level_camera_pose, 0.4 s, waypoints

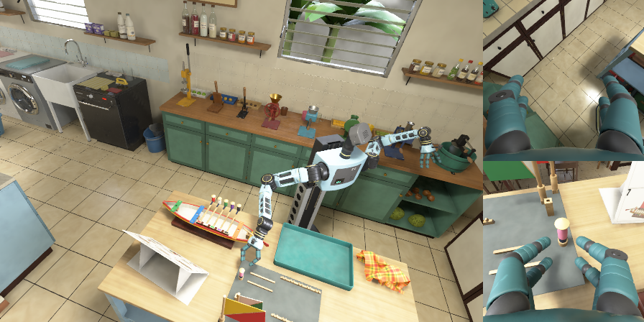R 137 1260 715, -40 62 -68, -86 1 51, 36, tips 18 -26 131, 19 26 131, -19 26 131, -19 -26 131. L 1366 963 1307, 32 78 -54, -90 7 -43, 112, tips 19 66 131, 19 -66 131, -19 -66 131, -19 66 131. Base. Camera 1358, 5 62 78, 100 -8 0
R534815429460562432414501551036t500500500i500500500m500500500r500500500 L842741577532578446410507457112t500500500i500500500m500500500r500500500 B500500500

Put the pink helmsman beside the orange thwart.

R529824419460562432414500551036i500501500
